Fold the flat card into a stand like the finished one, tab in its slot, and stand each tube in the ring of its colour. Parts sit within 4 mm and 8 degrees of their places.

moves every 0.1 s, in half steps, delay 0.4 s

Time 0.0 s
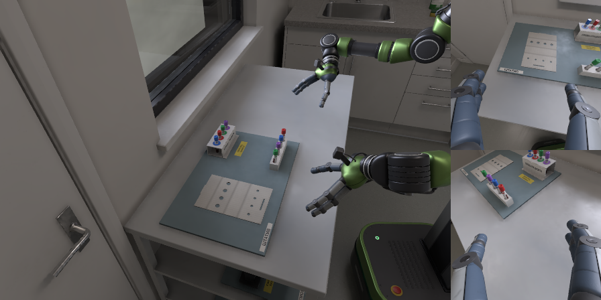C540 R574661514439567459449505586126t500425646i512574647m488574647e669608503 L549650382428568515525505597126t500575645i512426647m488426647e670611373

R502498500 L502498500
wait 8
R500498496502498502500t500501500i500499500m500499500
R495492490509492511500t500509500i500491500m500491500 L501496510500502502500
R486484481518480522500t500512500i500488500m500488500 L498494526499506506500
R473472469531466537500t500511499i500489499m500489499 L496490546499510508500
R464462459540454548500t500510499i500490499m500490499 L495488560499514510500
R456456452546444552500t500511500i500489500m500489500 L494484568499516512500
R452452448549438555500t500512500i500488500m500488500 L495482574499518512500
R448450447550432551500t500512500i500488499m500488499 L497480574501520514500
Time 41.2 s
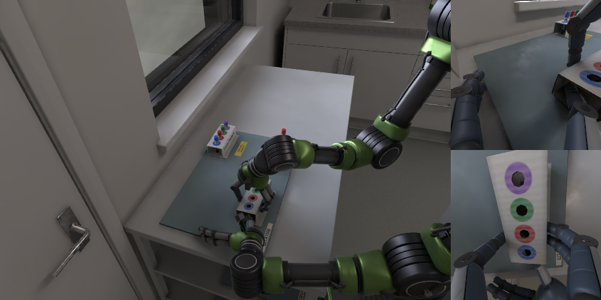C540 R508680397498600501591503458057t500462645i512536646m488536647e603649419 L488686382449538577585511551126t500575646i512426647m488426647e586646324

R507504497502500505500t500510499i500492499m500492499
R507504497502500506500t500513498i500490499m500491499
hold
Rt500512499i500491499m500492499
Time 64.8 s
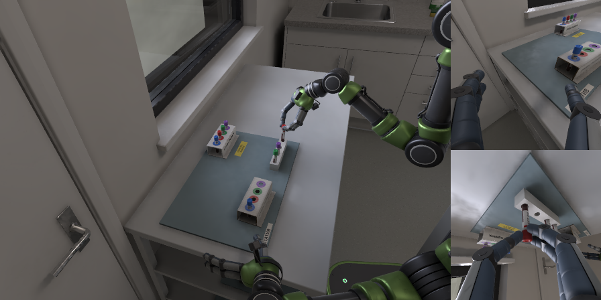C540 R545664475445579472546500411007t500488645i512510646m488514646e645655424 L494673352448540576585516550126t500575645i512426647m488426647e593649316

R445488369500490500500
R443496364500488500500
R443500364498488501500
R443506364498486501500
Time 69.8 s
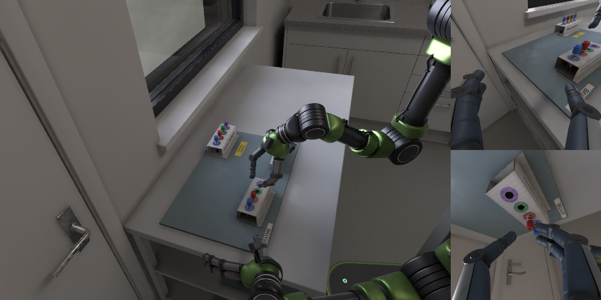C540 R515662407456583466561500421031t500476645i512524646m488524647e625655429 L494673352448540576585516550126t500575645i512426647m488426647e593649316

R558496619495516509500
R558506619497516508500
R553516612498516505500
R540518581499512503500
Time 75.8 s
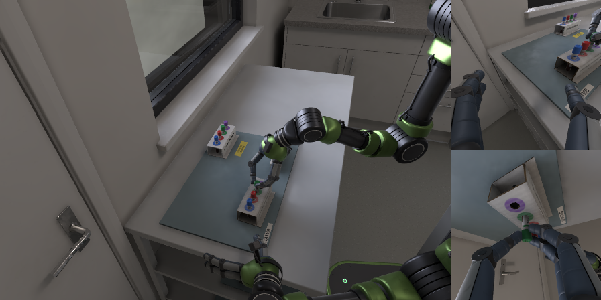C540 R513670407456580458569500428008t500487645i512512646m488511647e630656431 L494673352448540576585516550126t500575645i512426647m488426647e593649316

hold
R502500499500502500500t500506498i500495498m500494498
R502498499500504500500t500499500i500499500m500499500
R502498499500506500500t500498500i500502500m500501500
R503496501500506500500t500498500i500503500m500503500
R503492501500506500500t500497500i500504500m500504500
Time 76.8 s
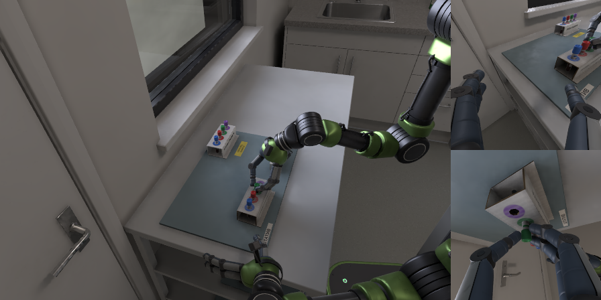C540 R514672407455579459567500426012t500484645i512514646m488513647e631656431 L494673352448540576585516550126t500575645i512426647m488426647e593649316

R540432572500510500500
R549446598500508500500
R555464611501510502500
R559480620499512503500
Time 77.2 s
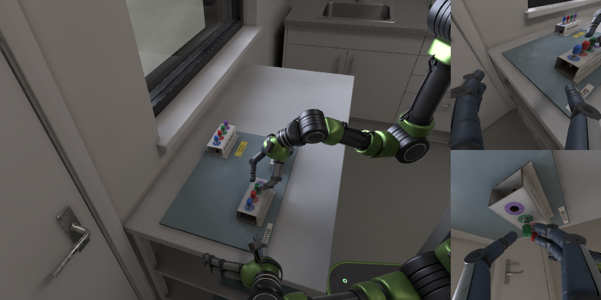C540 R515668408453580461564500423029t500477645i512522646m488523646e632656431 L494673352448540576585516550126t500575645i512426647m488426647e593649316

R560488622499514503500
R560492622498516501500
R560496622500516500500
R559506620500516500500
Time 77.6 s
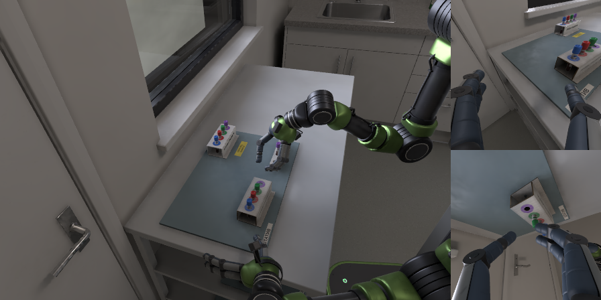C540 R521659421451579464560500420031t500475645i512523646m488524647e635656431 L494673352448540576585516550126t500575645i512426647m488426647e593649316

R554516614501516502500
R540518583
R523510549
R511504519500504500500
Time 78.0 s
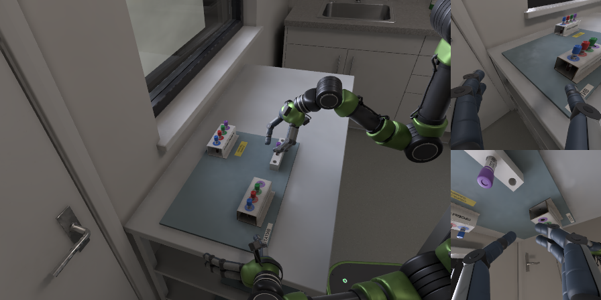C540 R530658440448579467553500415031t500475645i512523646m488524647e643655430 L494673352448540576585516550126t500575645i512426647m488426647e593649316

hold
hold
hold
R503526501t500503500i500496500m500496500
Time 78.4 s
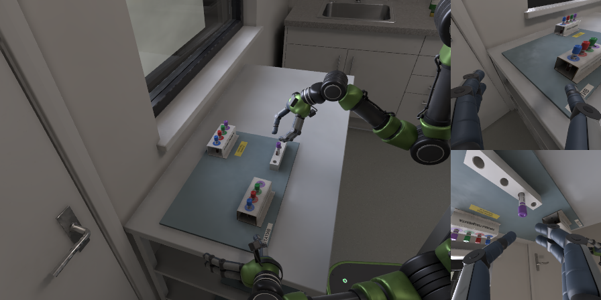C540 R537660455445578470548500412031t500475645i512523646m488523647e648655427 L494673352448540576585516550126t500575645i512426647m488426647e593649316

R503550501t500504500m500495500
R503564501i500495500m500495500
R503558501t500504500i500495500m500495500
R503542501t500504500i500495500m500495500
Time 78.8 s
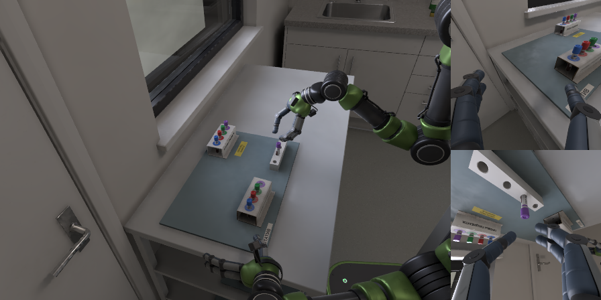C540 R537660456445578471547500412031t500475645i512523646m488524647e648655427 L494673352448540576585516550126t500575645i512426647m488426647e593649316

R502526499t500504500i500495500m500495500
Rt500504500i500495500m500495500
R502504499t500504500i500495500m500495500
Rt500504500i500495500m500495500
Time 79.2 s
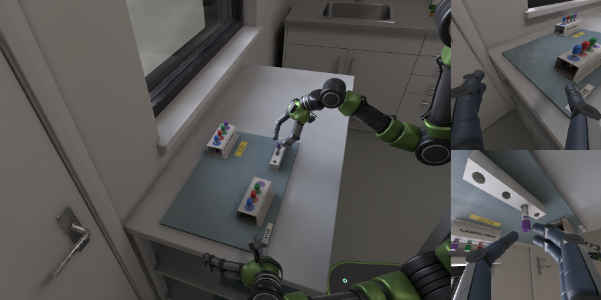C540 R537668456445578471547500412021t500480645i512518646m488518647e651654426 L494673352448540576585516550126t500575645i512426647m488426647e593649316

Rt500499500i500499500m500499500
Rt500505498i500497498m500496498
Rt500510496i500493497m500493497
Rt500513495i500491496m500491496
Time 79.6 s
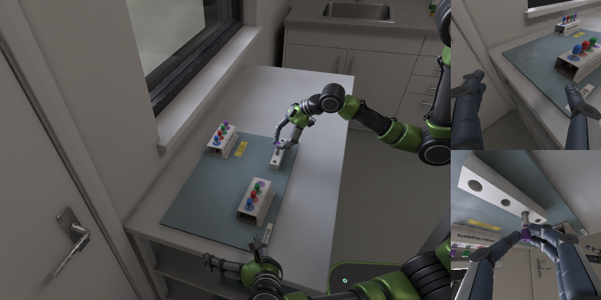C540 R537671456445578471547500412011t500484645i512512647m488512647e652654425 L494673352448540576585516550126t500575645i512426647m488426647e593649316

hold
R503492501i500490496m500490496
R503460501
R499422498
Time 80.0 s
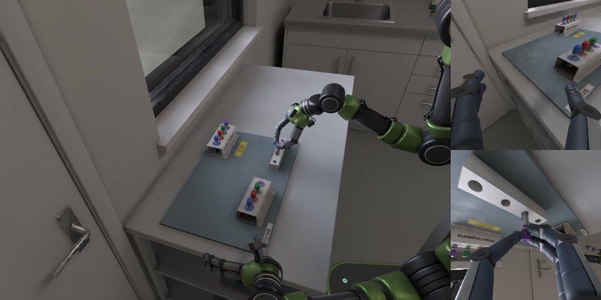C540 R537671456445578471547500412009t500486645i512511646m488511647e652654425 L494673352448540576585516550126t500575645i512426647m488426647e593649316

R493400483500496500500
R484402463500492500500
R472430436500486500500i500493497
R459458411500480500500
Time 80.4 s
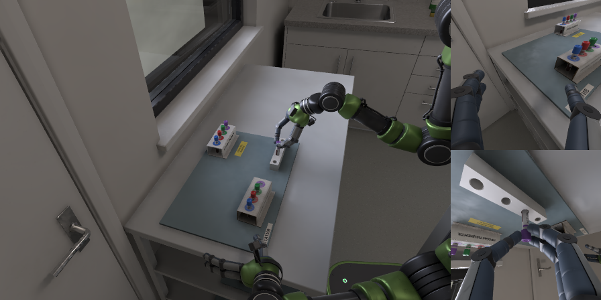C540 R537669456445578471547500412008t500486645i512511646m488511647e652654425 L494673352448540576585516550126t500575645i512426647m488426647e593649316

R451478393500478500500
R448490385500476500500
R446494382500476500500
R444498382500474500500
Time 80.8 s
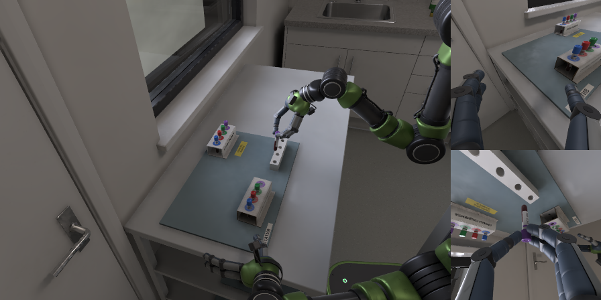C540 R534655450446578469550500414007t500486645i512510646m488511647e645655429 L494673352448540576585516550126t500575645i512426647m488426647e593649316

R445510384501476497500
R450520391502478495500
R466518421503486497500
R482510453
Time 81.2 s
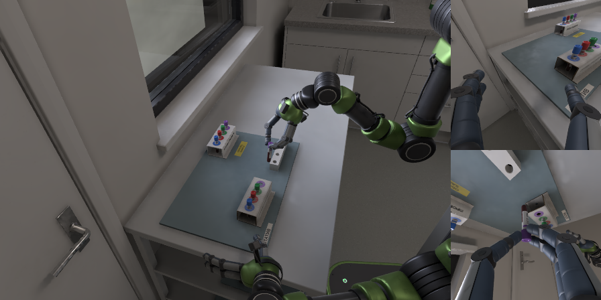C540 R526654432451579463561500421007t500486645i512510646m488511647e638656431 L494673352448540576585516550126t500575645i512426647m488426647e593649316

hold
R500500496
hold
hold
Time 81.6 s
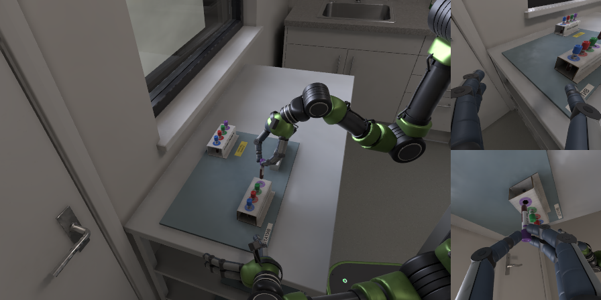C540 R518656416457580459569500427007t500486645i512510646m488511647e629655431 L494673352448540576585516550126t500575645i512426647m488426647e593649316

R500508500505500496500
R497514499508500494500
R499518498
R499520498
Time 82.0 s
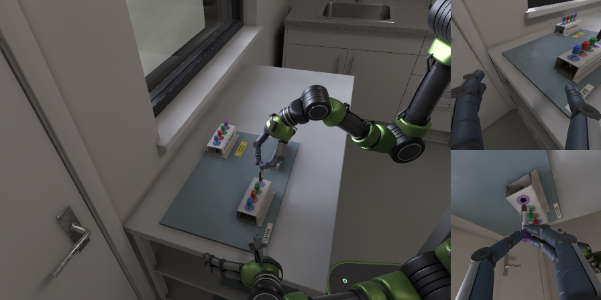C540 R518657415457580459569500428007t500486645i512510646m488511647e629655431 L494673352448540576585516550126t500575645i512426647m488426647e593649316

R502524499
R503532501
R503542501
R501554502
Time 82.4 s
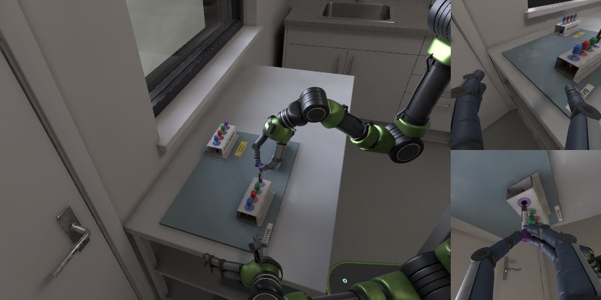C540 R517659415459583462569501428007t500486645i512510646m488511647e628655431 L494673352448540576585516550126t500575645i512426647m488426647e593649316

R501554502
R503548501
R503534501
R502524499
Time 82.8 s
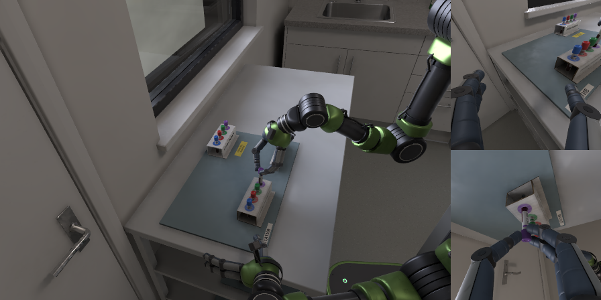C540 R517664415459583462569501428007t500486645i512510646m488511647e630655431 L494673352448540576585516550126t500575645i512426647m488426647e593649316

hold
Ri500494498m500489495
hold
hold
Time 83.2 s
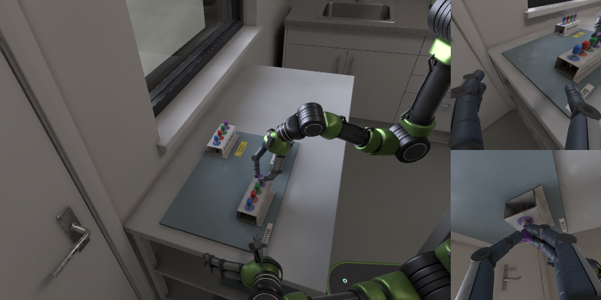C540 R517671415459583462569501428007t500486645i512510646m488511647e633656431 L494673352448540576585516550126t500575645i512426647m488426647e593649316

R503502501502502499500t500506498i500497499m500495498
R503500501502504499500t500501500i500499500m500500501
R503500501499506498500t500498500i500501500m500501500
R503498501499506498500t500497500i500503500m500502500
R503494501500506500500t500496500i500504500m500503499
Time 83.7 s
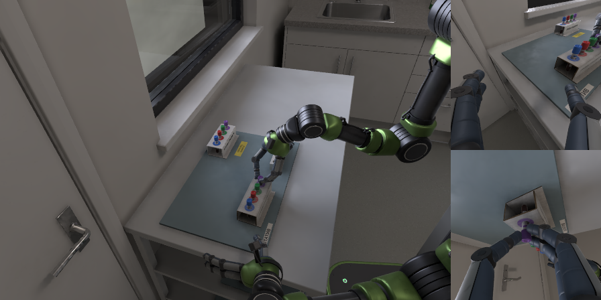C540 R517672415459583462569501428007t500486645i512510646m488511646e633656431 L494673352448540576585516550126t500575645i512426647m488426647e593649316

R505486502500506500500t500492500i500511500m500510499
R512466508500510500500t500488501i500515501m500515500
R522446515500514500500t500491500m500512500
R541428528
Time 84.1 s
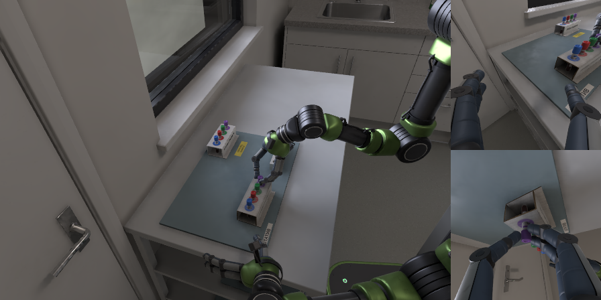C540 R517672415459583463567501426012t500483645i512512646m488513647e633656431 L494673352448540576585516550126t500575645i512426647m488426647e593649316

R559420540t500498500
R575418548
R581418552
R583418551
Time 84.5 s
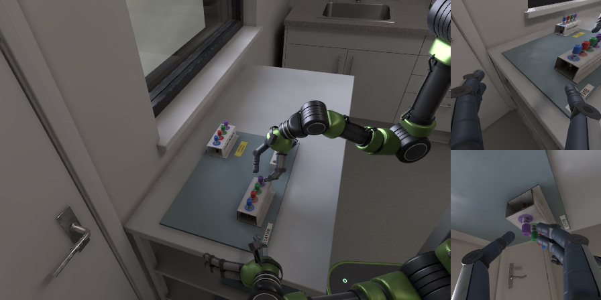C540 R519667416457583465563501422037t500473645i512526647m488526646e633656431 L494673352448540576585516550126t500575645i512426647m488426647e593649316

R580424548
R559444535
R535468520
hold
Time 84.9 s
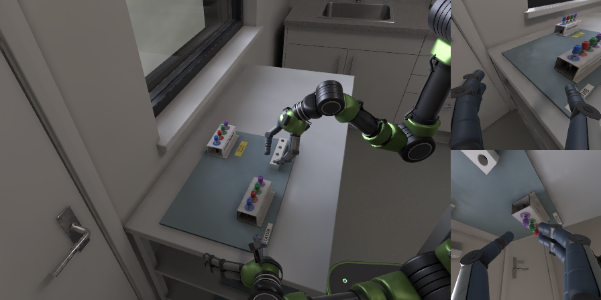C540 R530654424456583466562501421039t500471645i512527647m488528646e637656432 L494673352448540576585516550126t500575645i512426647m488426647e593649316

R505494502
hold
hold
hold
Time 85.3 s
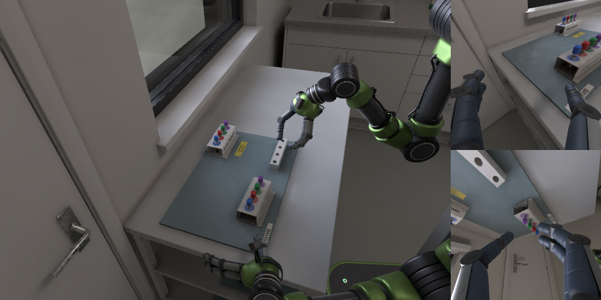C540 R538646429456583466562501421039t500471645i512527647m488528646e640656431 L494673352448540576585516550126t500575645i512426647m488426647e593649316

hold
hold
hold
hold
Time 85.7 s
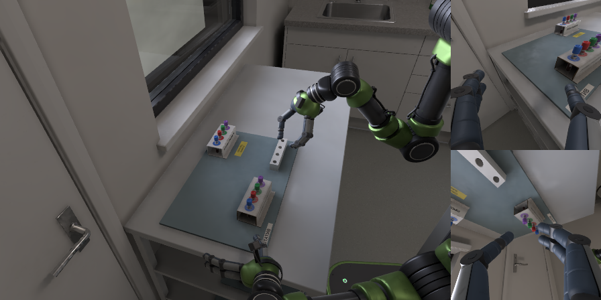C540 R538646429456583466562501421039t500471645i512527647m488528646e640656431 L494673352448540576585516550126t500575645i512426647m488426647e593649316

hold
hold
hold
hold
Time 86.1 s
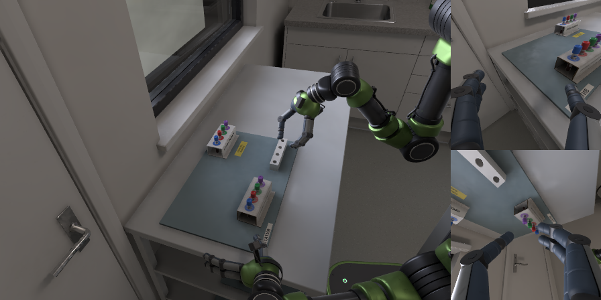C540 R538646429456583466562501421039t500471645i512527647m488528646e640656431 L494673352448540576585516550126t500575645i512426647m488426647e593649316

done
